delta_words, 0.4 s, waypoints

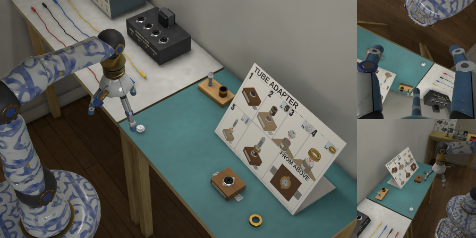R -171 1098 1011, 0 100 0, -55 0 84, 142, tips 0 -82 147, 71 41 147, -71 41 147. Base. Camera 1423, 0 75 66, 100 0 0

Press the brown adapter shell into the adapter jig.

R right 1 away 1 tipaway 0 B561505500
